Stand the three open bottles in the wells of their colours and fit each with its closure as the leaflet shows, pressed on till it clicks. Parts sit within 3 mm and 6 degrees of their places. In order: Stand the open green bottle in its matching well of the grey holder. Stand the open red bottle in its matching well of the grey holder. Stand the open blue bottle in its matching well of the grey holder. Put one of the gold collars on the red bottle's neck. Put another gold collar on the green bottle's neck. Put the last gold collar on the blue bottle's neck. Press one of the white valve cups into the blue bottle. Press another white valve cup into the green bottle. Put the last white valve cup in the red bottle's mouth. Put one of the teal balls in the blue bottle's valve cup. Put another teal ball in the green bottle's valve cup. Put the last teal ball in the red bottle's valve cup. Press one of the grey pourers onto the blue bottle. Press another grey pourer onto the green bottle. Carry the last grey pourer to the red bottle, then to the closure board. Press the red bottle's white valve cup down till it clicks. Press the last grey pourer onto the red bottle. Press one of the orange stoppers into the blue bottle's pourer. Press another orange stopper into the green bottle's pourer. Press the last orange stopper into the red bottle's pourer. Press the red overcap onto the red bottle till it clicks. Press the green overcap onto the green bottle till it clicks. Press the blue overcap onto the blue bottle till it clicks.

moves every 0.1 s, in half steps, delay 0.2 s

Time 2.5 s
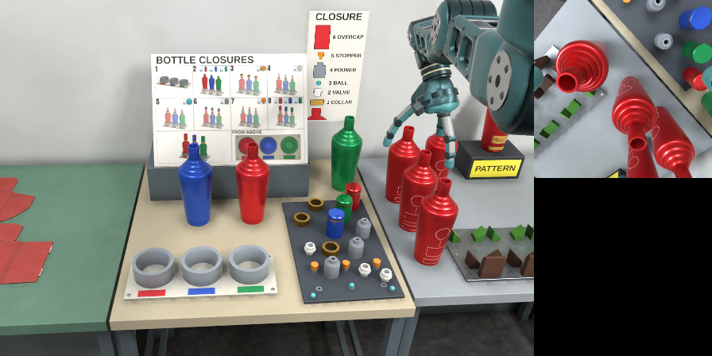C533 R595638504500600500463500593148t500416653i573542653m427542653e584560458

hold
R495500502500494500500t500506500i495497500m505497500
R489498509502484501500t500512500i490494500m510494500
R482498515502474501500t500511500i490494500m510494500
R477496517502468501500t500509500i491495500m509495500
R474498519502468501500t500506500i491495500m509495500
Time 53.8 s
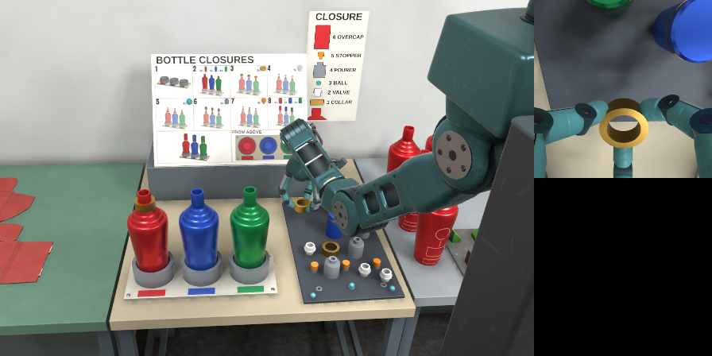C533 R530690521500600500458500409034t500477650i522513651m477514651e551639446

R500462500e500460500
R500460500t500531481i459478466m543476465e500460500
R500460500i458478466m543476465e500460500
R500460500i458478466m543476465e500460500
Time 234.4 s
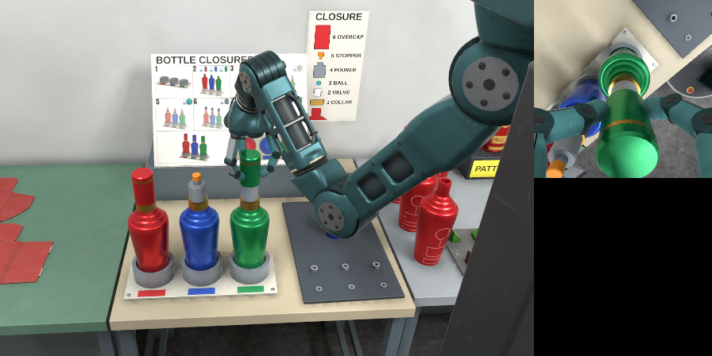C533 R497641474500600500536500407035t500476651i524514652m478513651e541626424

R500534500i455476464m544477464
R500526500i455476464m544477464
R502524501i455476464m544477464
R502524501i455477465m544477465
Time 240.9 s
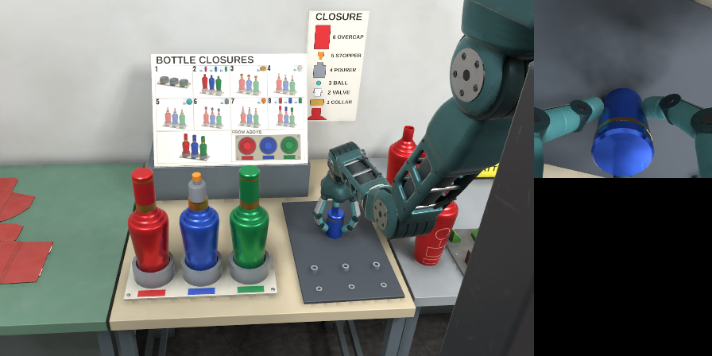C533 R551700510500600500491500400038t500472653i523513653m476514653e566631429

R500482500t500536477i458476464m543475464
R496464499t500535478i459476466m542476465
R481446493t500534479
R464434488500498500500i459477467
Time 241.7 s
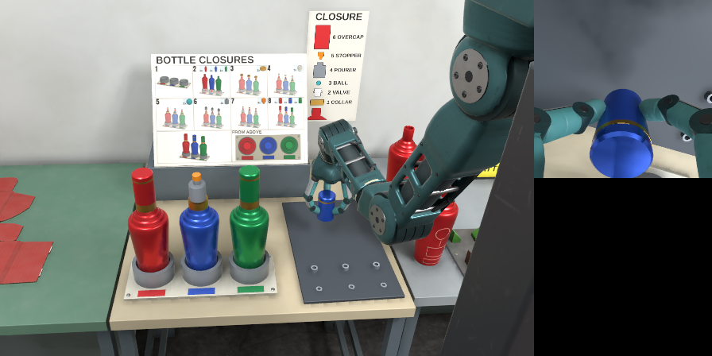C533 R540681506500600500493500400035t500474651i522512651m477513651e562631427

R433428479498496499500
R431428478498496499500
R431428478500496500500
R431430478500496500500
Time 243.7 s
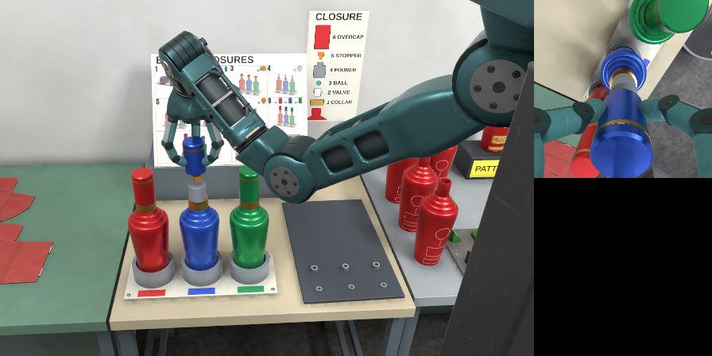C533 R470630472500600500506500400035t500474651i522512651m477513651e518609426

hold
hold
R501518498
R501536498
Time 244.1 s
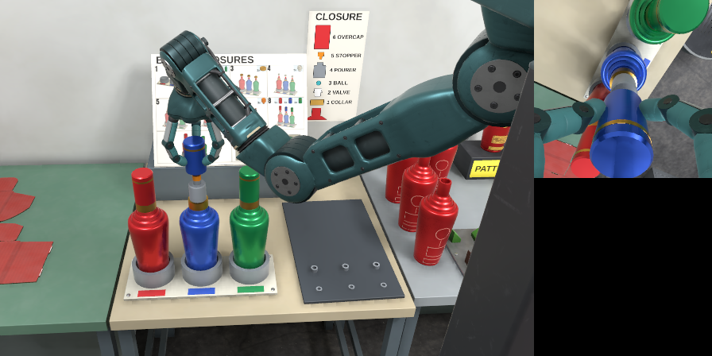C533 R470631472500600500506500400035t500474651i522513651m477513651e518609426

R501546498
R501550498
R500550500499500502500
R500548500
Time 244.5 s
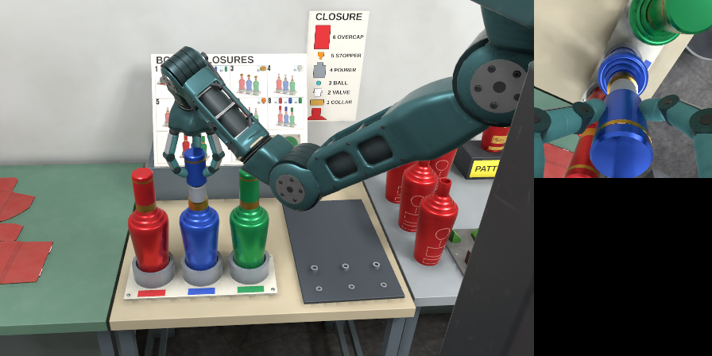C533 R470640471500600500506500400035t500474651i522513651m477513651e521613425

R500540500
R500532500
R500524500
R503526499
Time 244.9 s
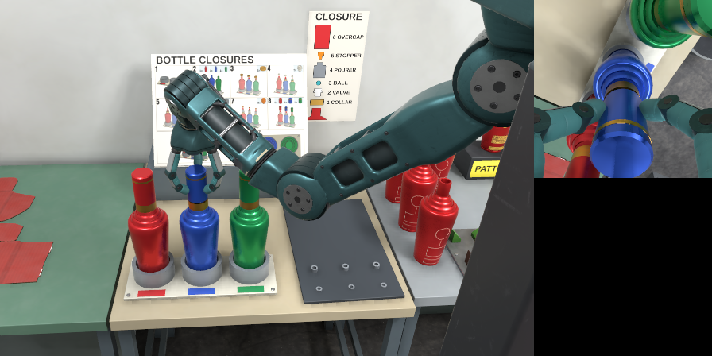C533 R470648472499600500506500400035t500474651i522513651m477513651e524615423

R500526500i459478469
Ri459476467m542476467
R498516499
R500508500
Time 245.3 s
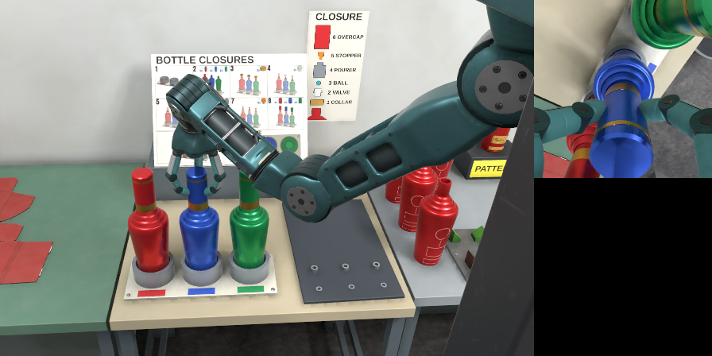C533 R470649471498600501506501400035t500474651i522513651m477513651e524616423

R500500500
R500494500
R500494500
R500494500
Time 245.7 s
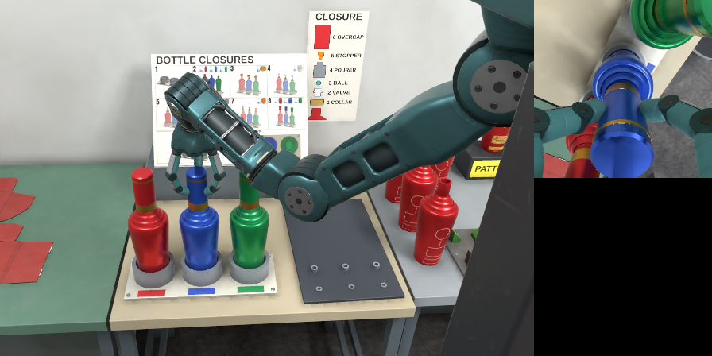C533 R470648471500600500506500400035t500474651i522512651m477513651e524616423

hold
hold
hold
R500500500t500518492i476486487m524486487
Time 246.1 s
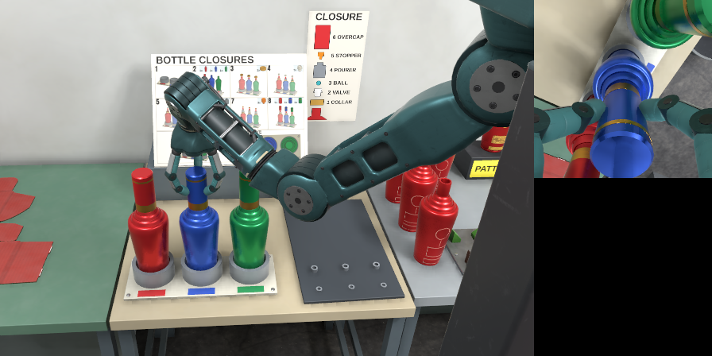C533 R470648471500600500506500400035t500474651i522512651m477513651e524616423

R500504500t500500501i499500500m501500500
Rt500499500i501500500m499500500
Rt500499500i501501500m499501500
R500502500t500499499i501500500m499500500
R500496500t500498500i501501500m499501500
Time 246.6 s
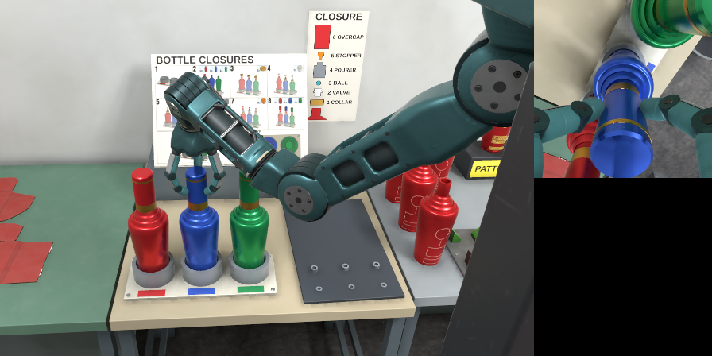C533 R470648471499600500506500400040t500471651i524514652m475514652e524615423

R500480500t500497500i502501500m498501500
R500462500
R500444500t500500499i501500499
R502434501t500500499i501501500m498501500
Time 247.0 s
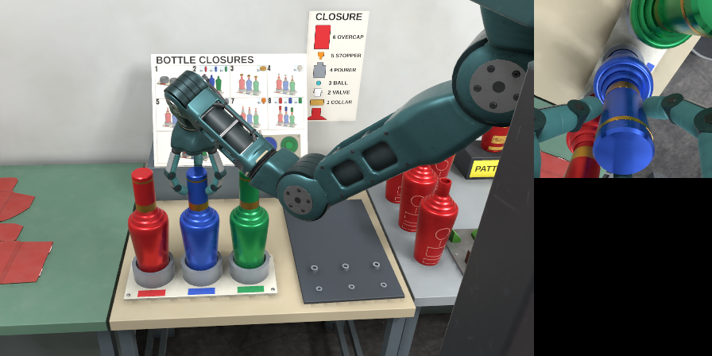C533 R470644471499600500506500400045t500469651i526515652m473515652e523614424

R504434506t500495500i506503500m495503500
R507438515t500494502i506504501
R515450529t500494502m496503501
R527468543
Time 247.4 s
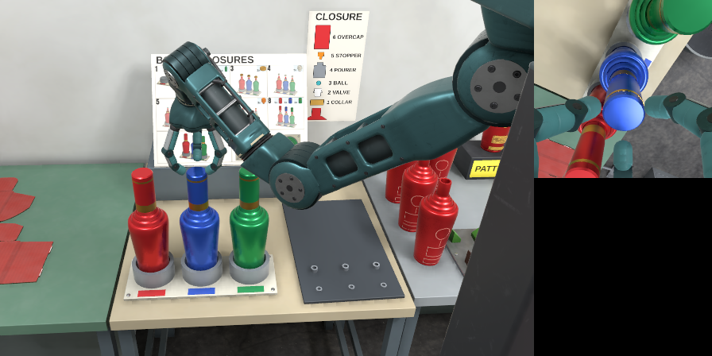C533 R470631472499600500506500400051t500467651i529517652m470517652e519609427

R538490562i502501500m498501500
R544508575
R542518569
R533518556
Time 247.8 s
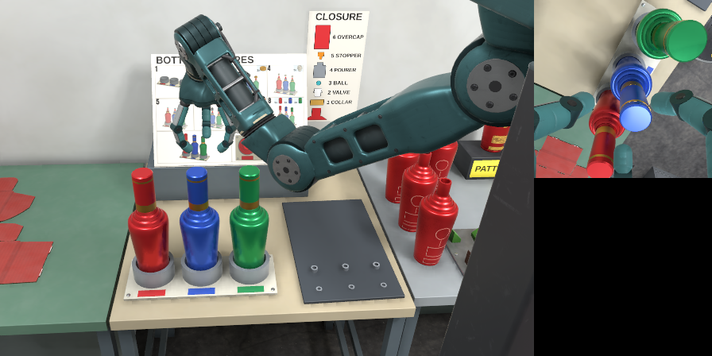C533 R477626483500600500506500400059t500462652i533519652m467519653e522607435

R519512530
hold
hold
hold
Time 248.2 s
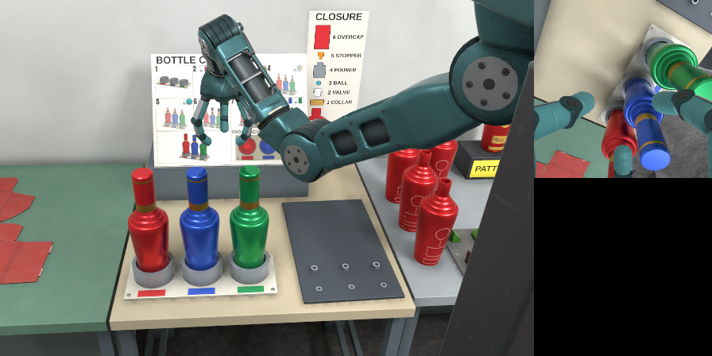C533 R483629493500600499506499400060t500462652i533519652m467519652e525607438

hold
hold
hold
hold
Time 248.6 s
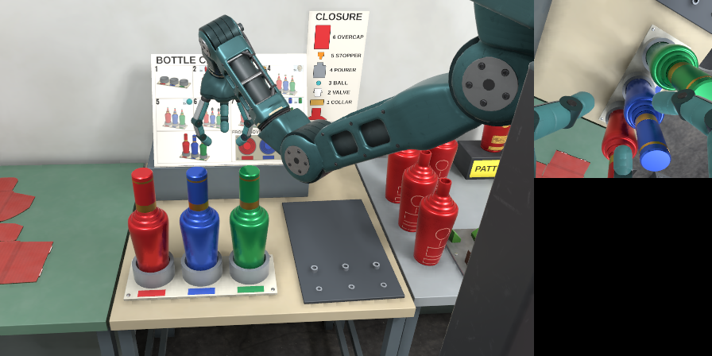C533 R482629493500600500506500400060t500462652i533519652m467519652e525607438

hold
hold
hold
hold
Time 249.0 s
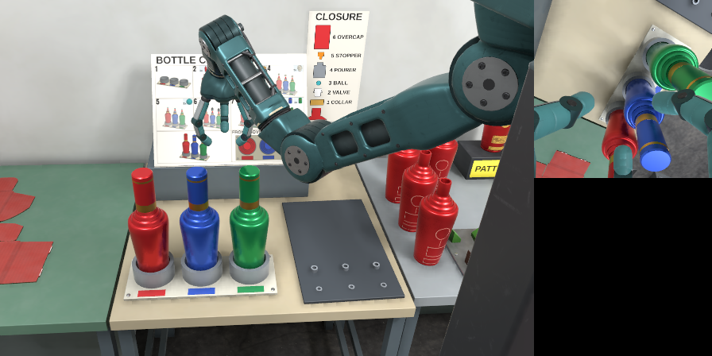C533 R482629493500600500506500400060t500462652i533519652m467519652e525607438

hold
hold
hold
hold
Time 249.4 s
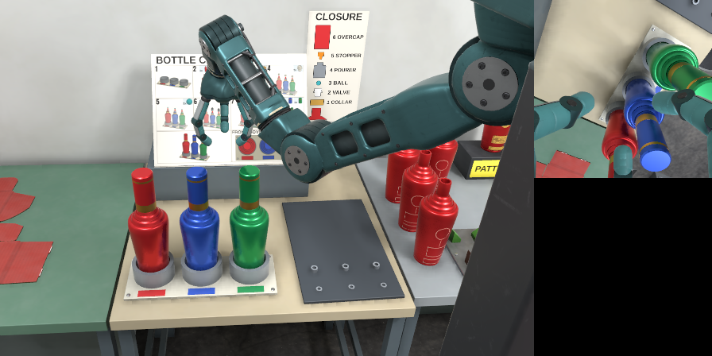C533 R483629493500600500506500400060t500462652i533519652m467519652e525607438

done
